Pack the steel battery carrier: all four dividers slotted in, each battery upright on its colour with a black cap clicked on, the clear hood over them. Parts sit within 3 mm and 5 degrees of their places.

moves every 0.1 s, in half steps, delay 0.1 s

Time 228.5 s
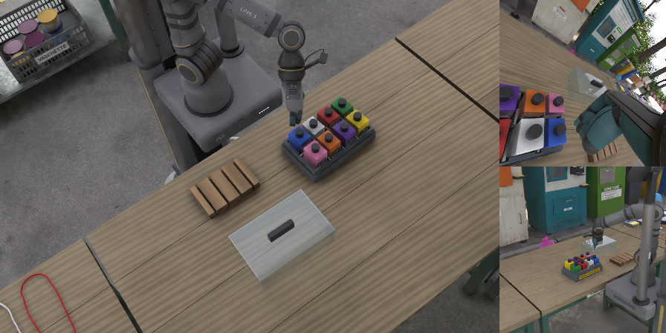C558 R504780457500600500491500400000t518537567i514541605m505537563e435707511

Ri500499500
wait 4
R499502496
hold
hold
hold
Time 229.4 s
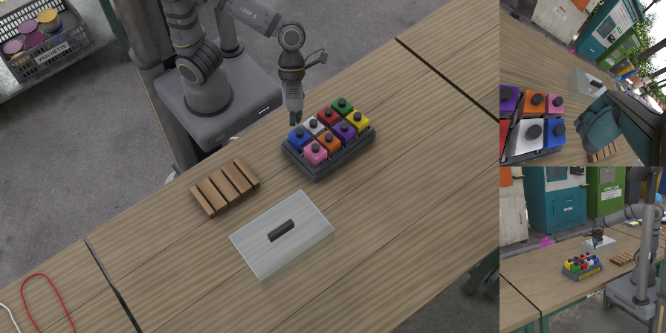C558 R504780457500600500491500400000t518537567i514540605m505537563e435707511

hold
Rt499500507i499507502m500499503
Rt498493525i500522504m499503518
Rt496473536i502537502m499522536
Rt496457528i503538498m500544537
Rt497461513i504524497m501545523
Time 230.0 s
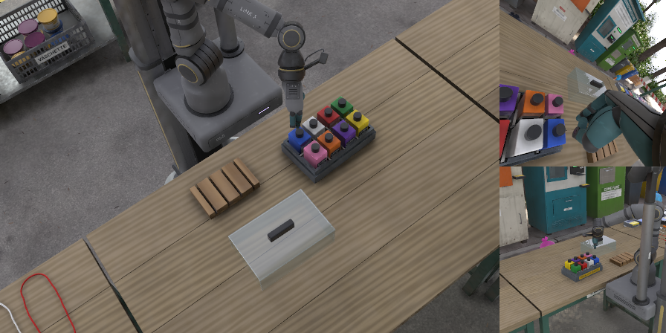C558 R504780457500600500491500400007t516531591i514560608m504540582e435707511

Rt499475500i502517496m501530508
Rt499489498i504510497m501517500
Rt500495499
hold
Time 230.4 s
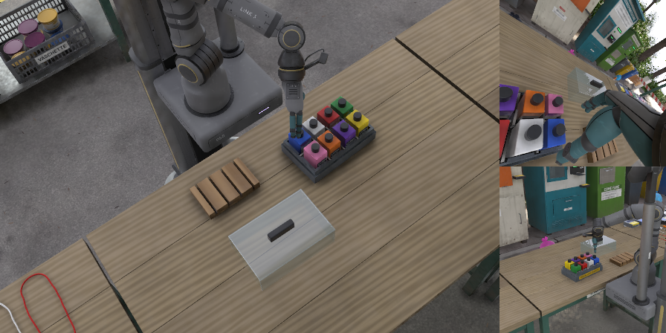C558 R504780457500600500491500400081t513492604i518585606m505585606e435707511

hold
R516494511t500505501i500501500m500498500
R534488525t500511501i500495500m500492500
R562488545t500515501i500490500m500488500
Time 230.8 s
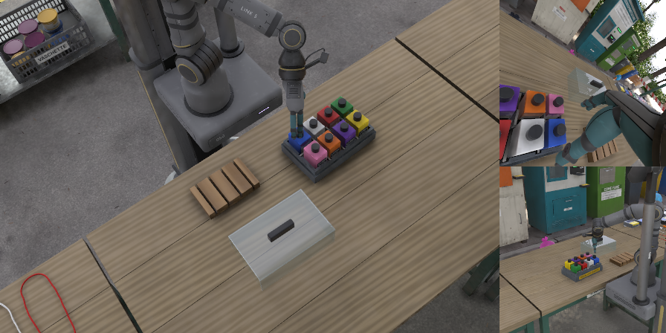C558 R505780458500600500491500400081t513492604i520585606m505588605e435707511

R577494556t500513500i500491499m500488500
R584514561t500512500i500491499m500488500
R577532556t500513500i500490500m500488500
R556544542t500507500i500488500m500488500
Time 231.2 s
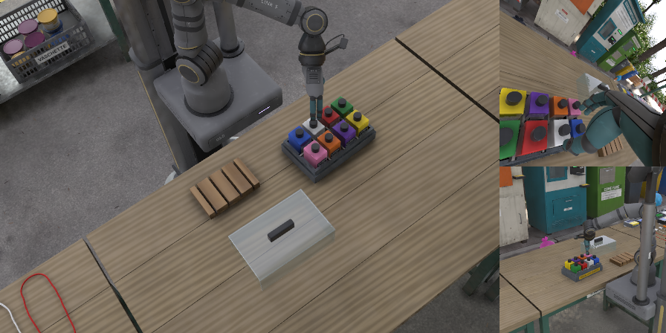C558 R516779466500600499491499400055t513507605i520574605m505575605e443707507

R536542527t500505500i500495500m500493500
R516526511t500503500i500495500m500495500
Rt500502500i500499500m500499500
R501502498t500506499i500496499m500497499
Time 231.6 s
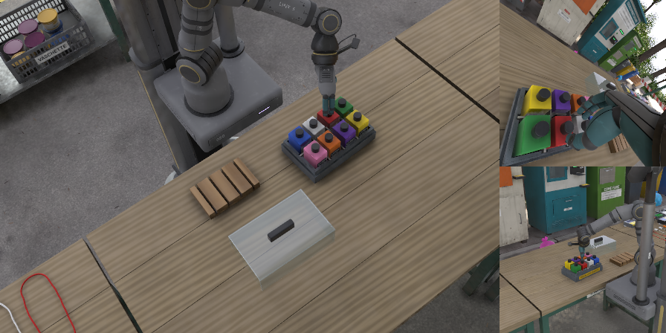C558 R524786472500600500491500400037t513515605i520564605m505564605e452708503

R499500498t499500500i500499500m500499500
Rt500503500i500497500m500497500
Rt500499500i500500501m500499500
hold
R499498498i500501500m500501500
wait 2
R499512498
R499526498
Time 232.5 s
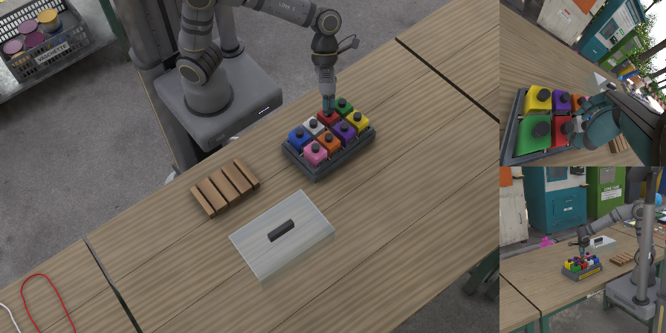C558 R525786472500600500491500400032t513517604i520562605m505562605e452708503

R499536498
R501536498
R501524498
hold
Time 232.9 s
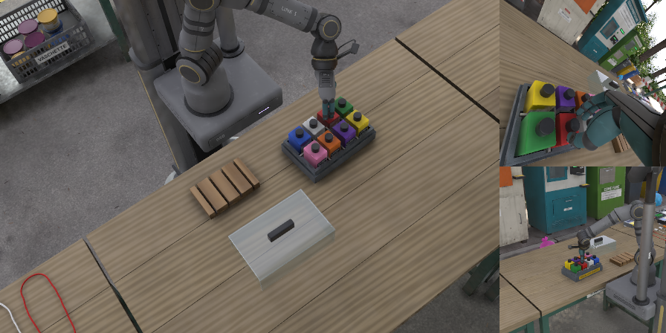C558 R524792472500600500491500400032t513517604i520562605m505562605e454709502

hold
hold
Rt500502500i500497500m500498500
Rt500504500i500495500m500496500
Rt500504500i500495500m500496500
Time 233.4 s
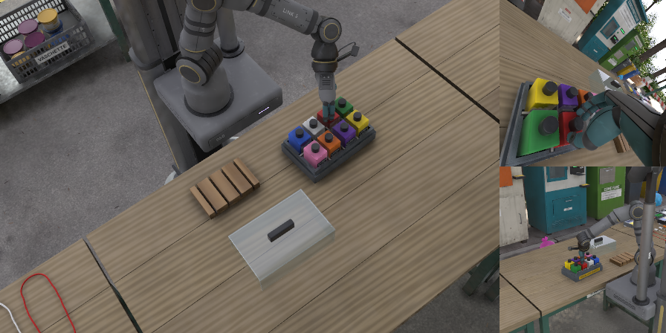C558 R525793472500600500491500400031t513518604i520561605m505562605e455709501

Rt500504500i500495500m500496500
Rt500503500i500495500m500496500
Rt500503500i500495500m500496500
Rt500503500i500499500m500496500
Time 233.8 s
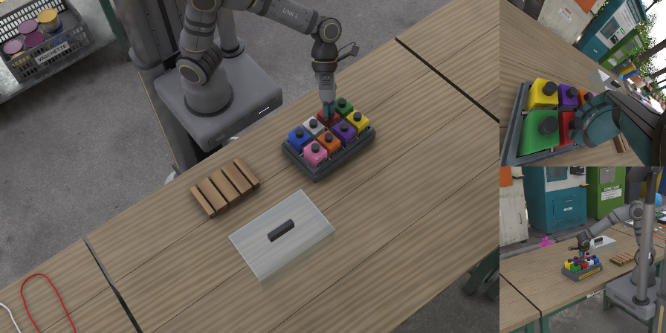C558 R525793472500600500491500400020t513523604i520554606m505555605e455709501

Rt500503500m500496500
Rt500499500i500498499m500500501
Rt500503499i500495499m500499499
Rt500507498i499493498m500497498
Rt500509498m500496498
hold
R499492498i499495499
R497486495500502500500t501508498
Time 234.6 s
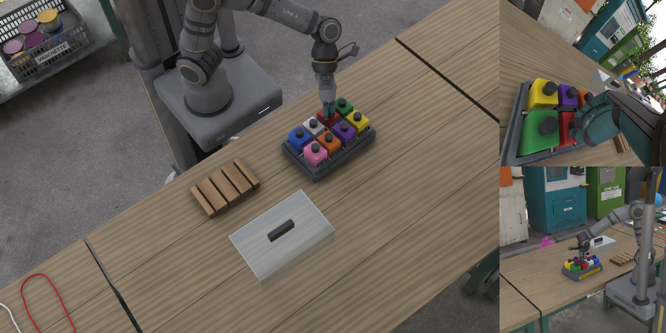C558 R525793472500600500491500400016t513524604i520553605m505553605e455709501

R498480493
R498480493t501509497i499494498m500496498
R499484496t501510497
hold
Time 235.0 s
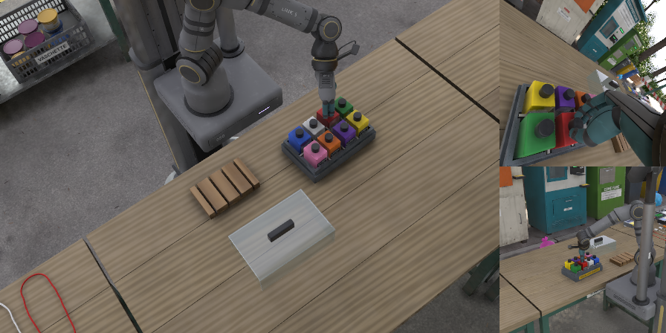C558 R524791472500600500490500400016t513524604i520553606m505553605e454709502

hold
hold
R501500498500502500500
R503506497498504499500
R503510497
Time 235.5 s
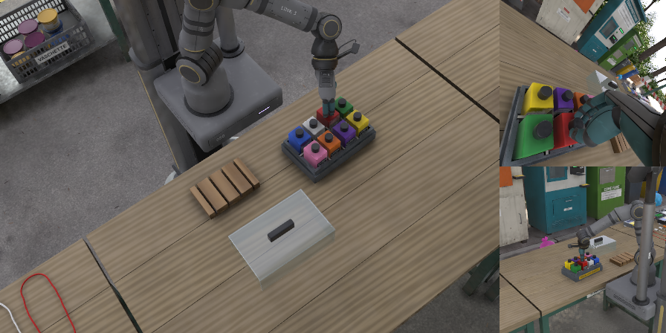C558 R524790472500600499490499401016t513524604i520552605m506553605e454708502

R501514498
R498514499
R498510499
R499506498
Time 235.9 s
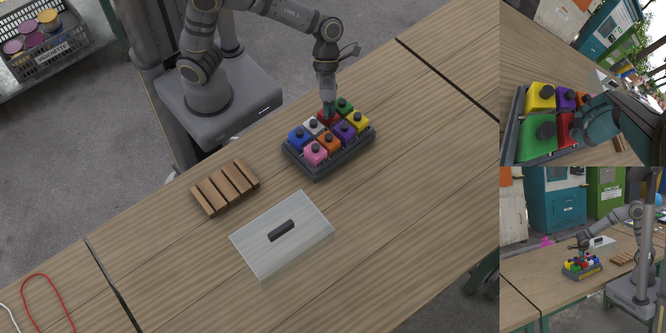C558 R525792471500600499488499401016t513524604i520552605m506553605e456709501

hold
hold
hold
Rt502507498i499496499m500497499
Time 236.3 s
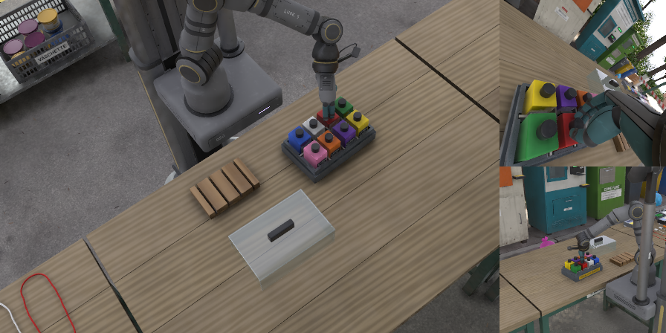C558 R525793471500600499488499401016t512524604i520552605m506553604e456709501

Rt501503500i500499500m500499500
Rt500499500i500501500m500501500
Rt500499500i500501500
Rt500498500i500502500m500502500
Rt500498500i500503500m500503500
Rt500495500i500507500m500506500
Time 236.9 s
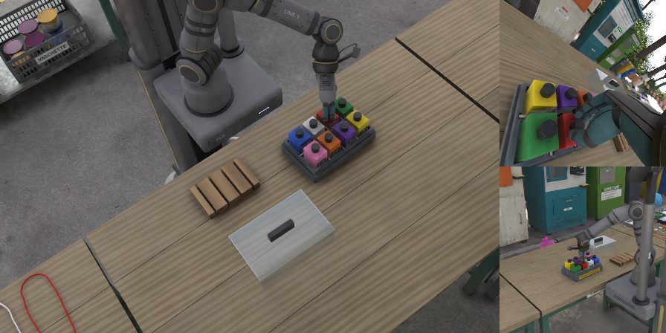C558 R525793471500600499488499401019t512522604i520553605m506554605e456709501

Ri500507500
hold
Rm500502500
R499496498
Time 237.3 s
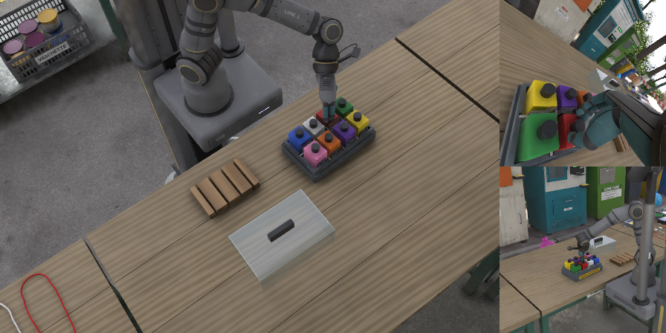C558 R525793471500600499488499401029t512518604i520560605m506560605e456709501

R499482498
R499464498
R498452499
R498454499
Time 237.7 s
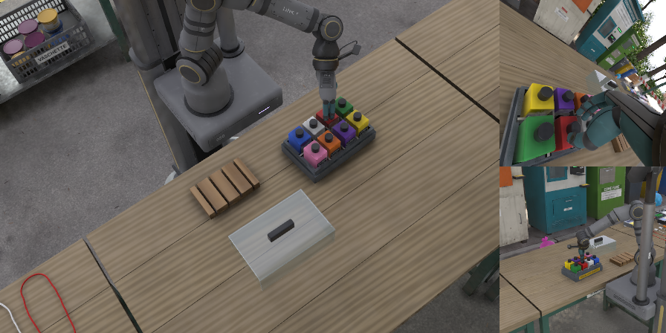C558 R525791471500600499488499401032t512517604i520561605m506561605e455709501

R501470498
R501486498
hold
hold
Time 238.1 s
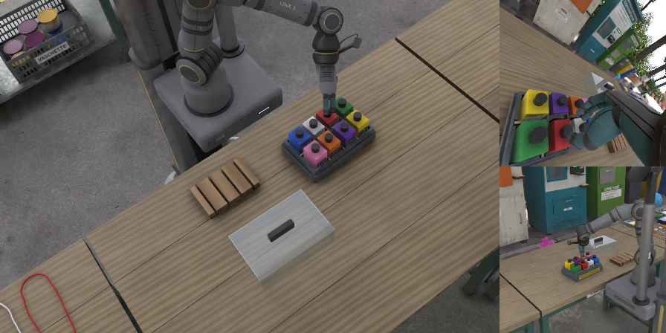C558 R525785471500600499488499401032t512517604i520561605m506561605e453708503

R496496501500498500500
R493496502502496501500
R491506502502494501500
R494518500
R496518499502498501500
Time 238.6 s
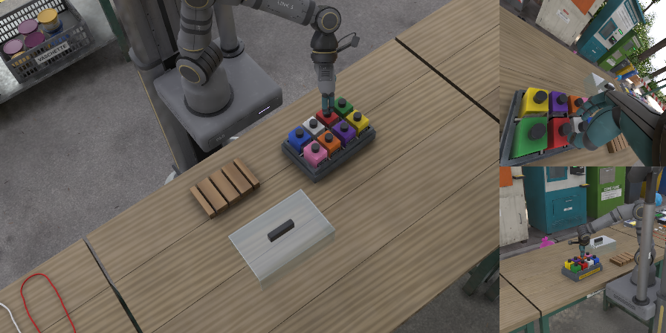C558 R524784472500600499490499400032t512517604i520561605m506561605e451708503

R499510498
hold
hold
hold
R501512498
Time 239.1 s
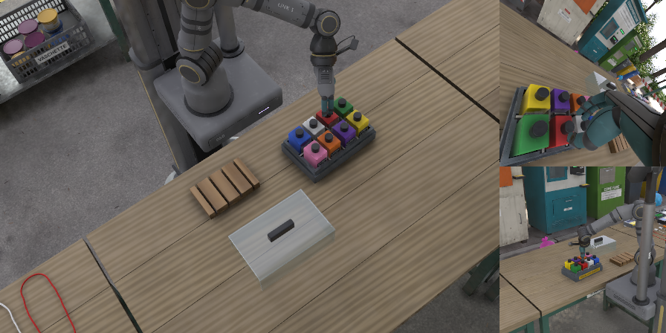C558 R524787472500600500491500400032t512517604i520561605m506561605e452708503

R501526498
R501536498
R501534498
R501524498
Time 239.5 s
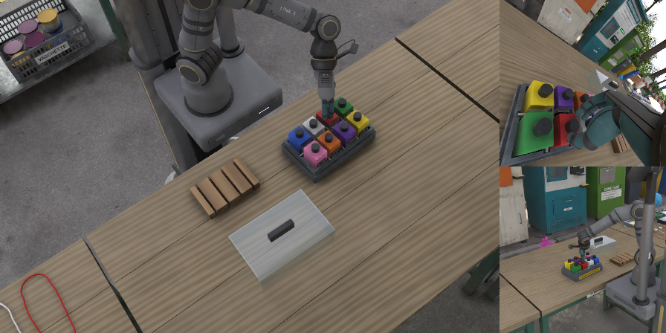C558 R524791472500600500491500400032t512517604i520561605m506561605e453708502

hold
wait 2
Rt501503500i500497500m500498500
Rt501505500i500495500m500496500
Ri500495500
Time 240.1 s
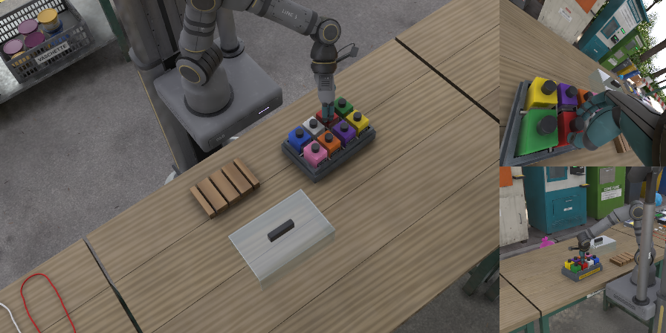C558 R524794472500600500491500400032t512517604i520561605m506561605e455709501

Rt500504500i500495500m500496500
Rt500504500i500495500m500496500
Ri500495500m500496500
Rt500503500i500499500m500496501
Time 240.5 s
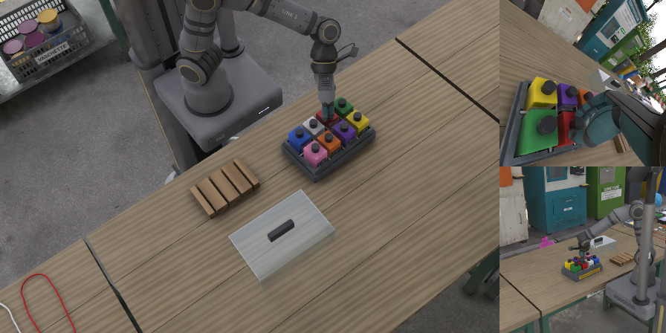C558 R524793472500600500491500400019t513524604i520554606m506555605e455709501

Rt500499500i500498499m500501500
Rt500503499i499497499m500499499
Rt500508498i499494499m500497499
Rt501509498m500496499
R501492498
R501486496t501509498i499493498m499496498
R503480497500502500500
R503478497t501510497m500495498
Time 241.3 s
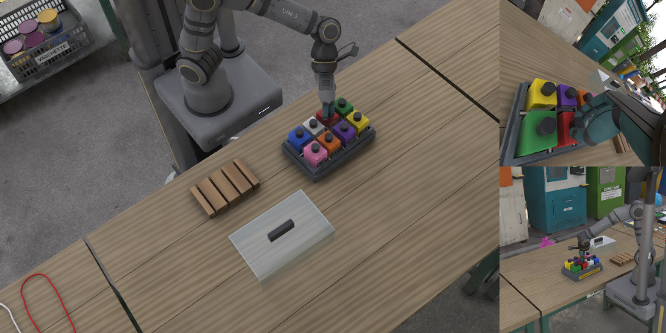C558 R524793472500600500491500400016t513525604i520553606m506554605e455709501

hold
R501488498
hold
R499496498
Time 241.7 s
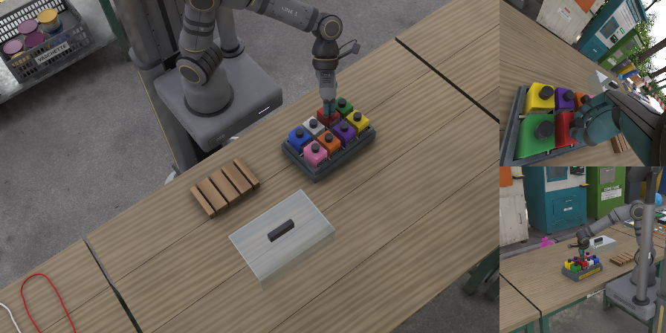C558 R525790472500600500490500400016t513525604i520552606m506554605e454709502

hold
hold
hold
R499502498501500498500
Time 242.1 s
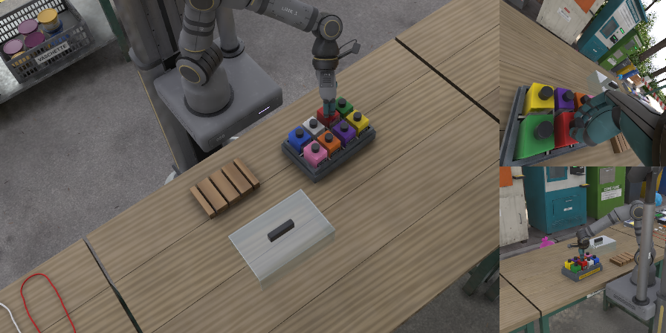C558 R525790472500600500490500400016t513525604i520552606m506554605e454709502

R501506498
R501512498
R501516498
R499516498
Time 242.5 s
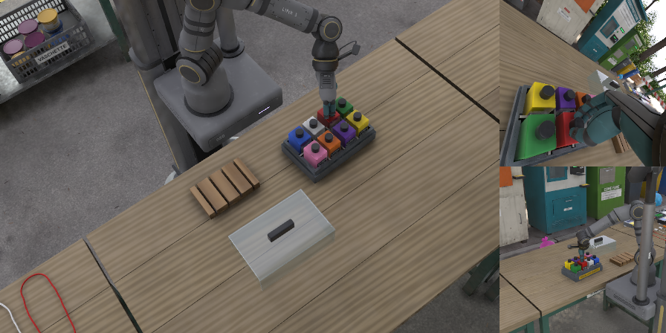C558 R525792472500600500490500400016t513525604i520552606m506554605e455709502

R499512498
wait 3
R501502498t500505499i499497499m500498499
Rt500499500i500499500m500499500
Ri500501500m500501500
Rt500499500i500502500m500502500
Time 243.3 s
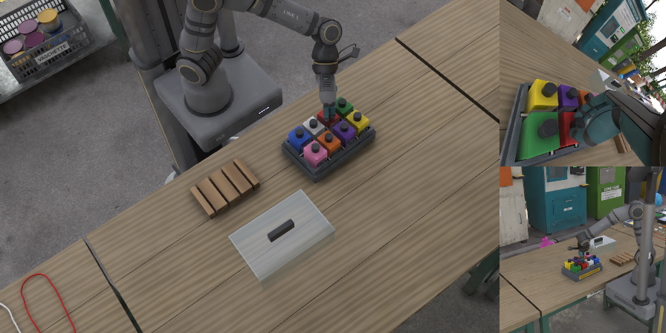C558 R525794471500600500490500400016t513525604i520552606m506554605e456709501

R498500499t500498500i500503500m500503500
Rt500497500i500503500m500503500
Rt500494500i500508500m500507500
Rm500507500
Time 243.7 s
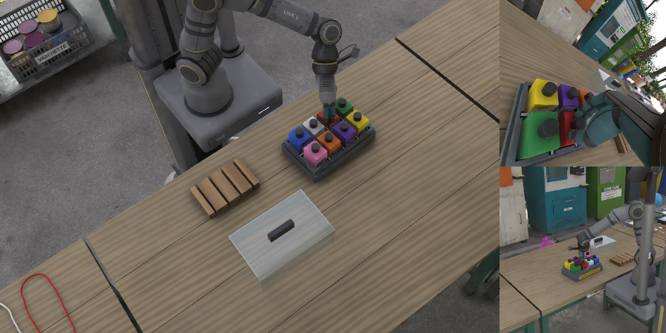C558 R525794472500600500490500400023t512521604i520556606m506557605e456709501

Rm500504500
Ri500501499
R499490498m500499500
R499472498
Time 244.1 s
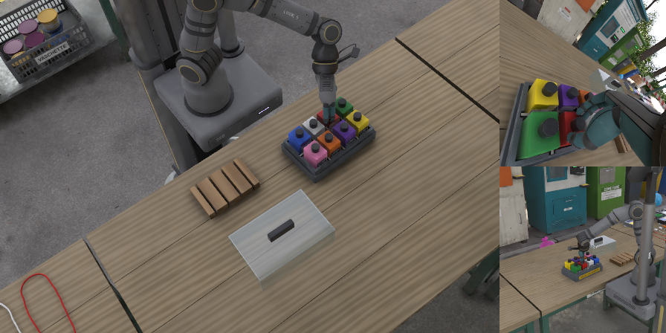C558 R525794472500600500490500400032t512518604i520562605m506563605e456709501

R501456498
R501450498
R501462498
R499478498
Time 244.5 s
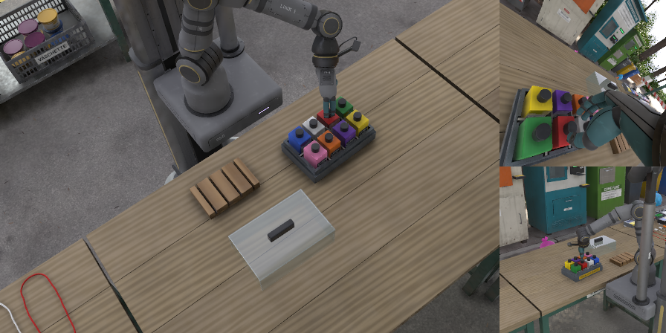C558 R525787472500600500490500400032t512517604i520561605m506562605e453708502

hold
hold
hold
R498494472500494500500t500502500i500499500m500498500
R495488440500488500500t500503500i499500500m500499500
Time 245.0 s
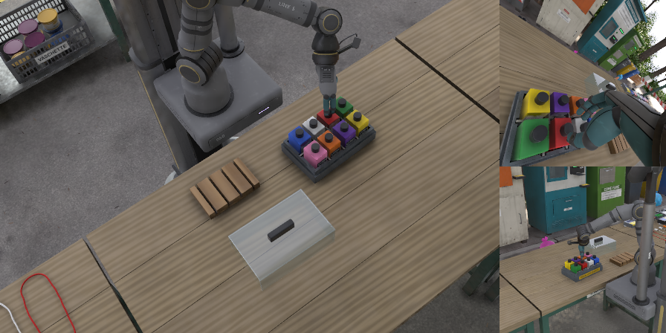C558 R525785471500600500490500400032t512517604i520561605m506562605e452708503

R484486399500480500500t501507499i499498500m500497500
R473490373500474500500t501500500i500501500m500501500
R461496357500470500500t500503500i500499501m500498500
R453498350498468499500t500497501m500500501
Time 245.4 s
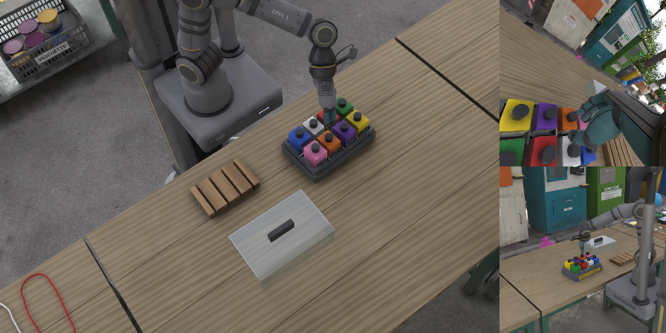C558 R523783457500600500500500400026t513522604i520560605m506560605e449708502

R446500351498468499500
R442498351498466499500
R435498353500466500500
R428500356500466500500
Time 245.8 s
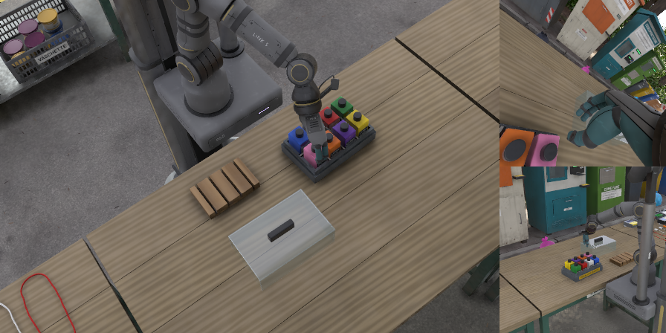C558 R514783431500600500520500402028t513519605i520560606m506560606e447708500

R423500358498466499500
R420500361498464499500
R419500365498464499500
R426506378498466499500
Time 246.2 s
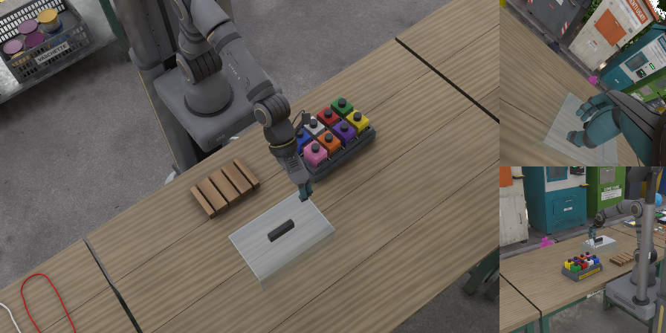C558 R503783409500600501537501407028t513519605i520560606m506560606e449709491

R445522411498476499500
R469538449498484499500
R489532480
R497518495
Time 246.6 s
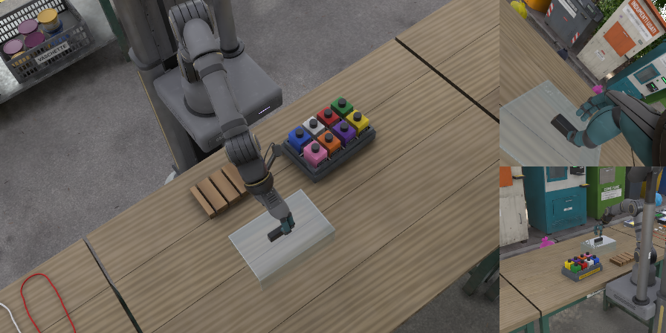C558 R490786389500600500554500416028t513519605i520560606m506560606e448713479

hold
hold
hold
hold
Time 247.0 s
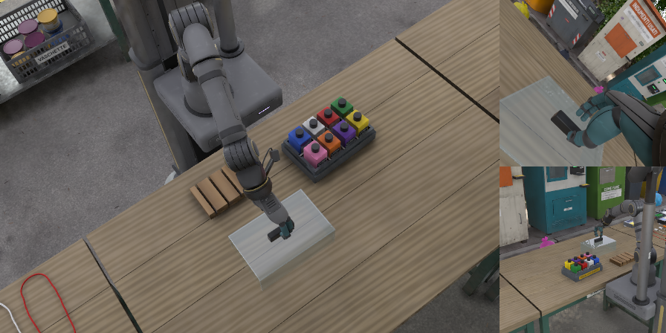C558 R490789388500600500555499416028t513519605i520560606m506560606e448714477

hold
hold
R502500501
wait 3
R500514500
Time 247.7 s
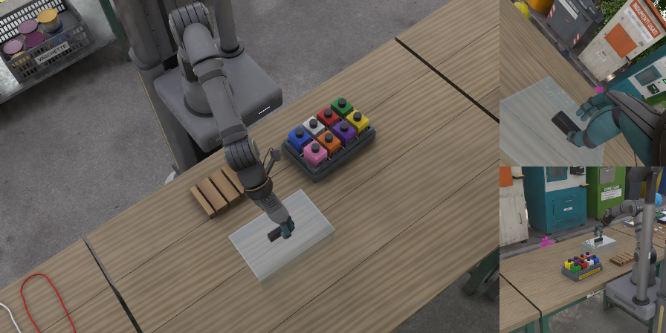C558 R490789389500600500555499416028t513519605i520560606m506560606e448714477

R499526498
R499536498
R499532498
R500522500
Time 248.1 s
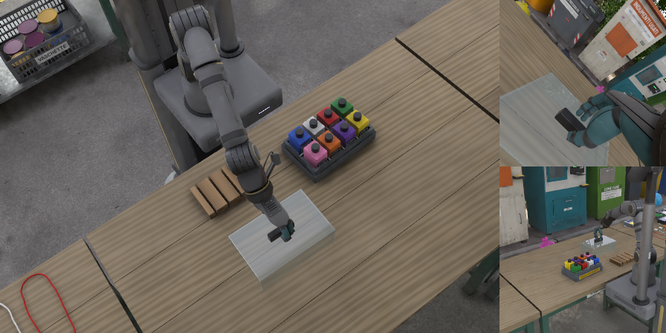C558 R490793388500600500555500416028t513519605i520560606m506560606e448714476

hold
hold
hold
Rt500504500i500496500m500496500
Rt500506500i500494500m500494500
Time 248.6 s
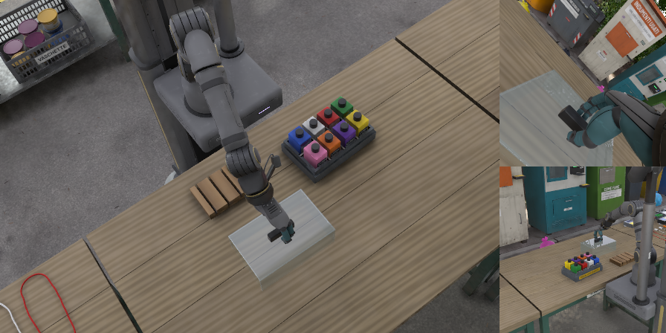C558 R490795388500600500555500416028t513519605i520560606m506560606e448715475

Rt500506500i500494500m500494500
Rt500506500i500493500m500494500
Rt500505500i500494500m500494500
Rt500506499m500498499
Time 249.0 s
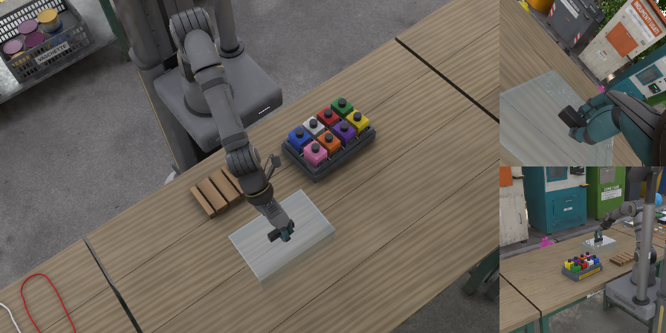C558 R490795388500600500555499416015t513526605i520553606m506553606e448715475

Rt500503499i500497499m500498499
Rt500508497i500496498m499496498
Rt501511496i499494497m499494497
Ri499494498
R500494500t501511497
R503470505
R505438512m500495498
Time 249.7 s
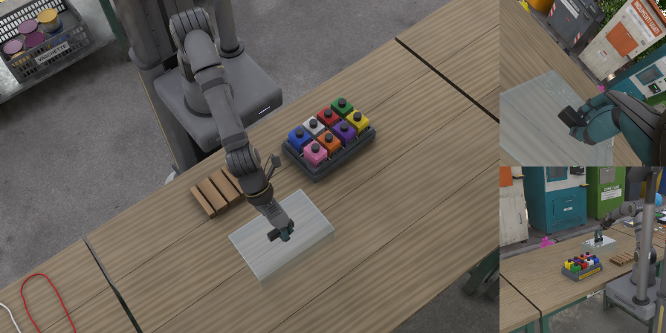C558 R490795388500600500555500416012t513527604i520551605m505551605e448715475

R510402522
R514380531500498500500
R520372544
R525380555
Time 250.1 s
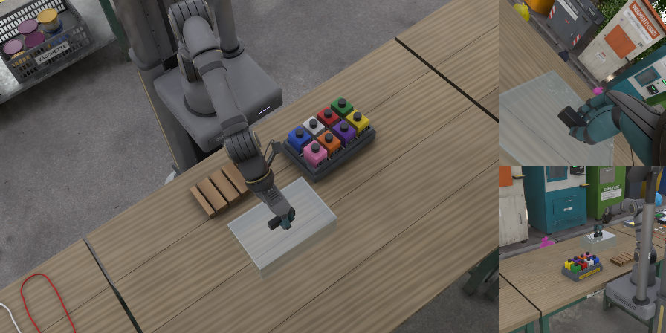C558 R492781392501600500555499417012t513527605i520551606m505551605e447712482

R538404582502498501500
R550436607502496501500
R560468628
R563486638500496500500
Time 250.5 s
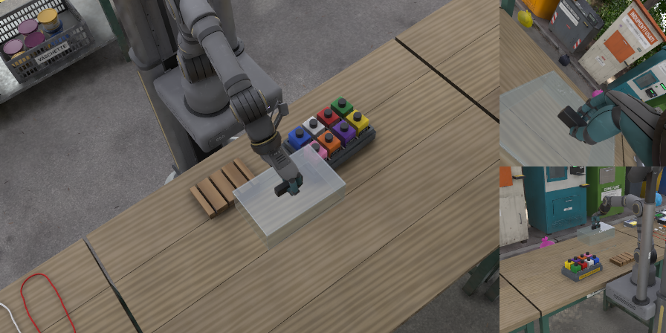C558 R498764405500600500556500417012t513527605i520551606m505551605e445708494

R565496640500496500500
R565498640500494500500
R565500640
R563500638502496501500
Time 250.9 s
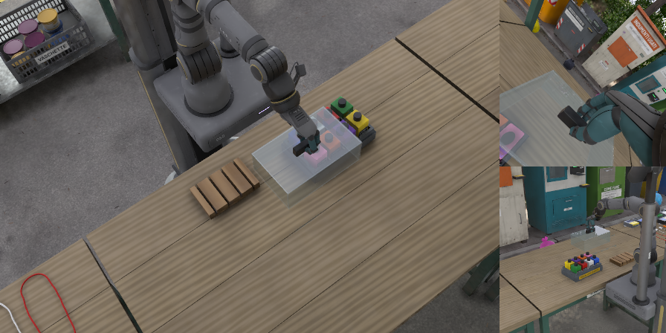C558 R509762430500600499558499419012t513527605i520551606m505551605e441707508

R561500633502496501500
R556504621
R544514592
R527524562500498500500
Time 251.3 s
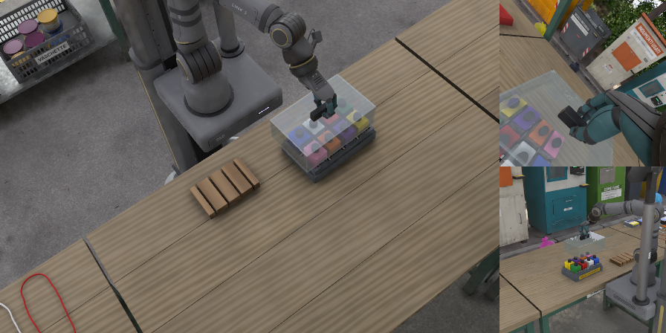C558 R521763454500600500560500420012t513527605i520551606m505551605e438708516

R514520529
R505510510
hold
hold
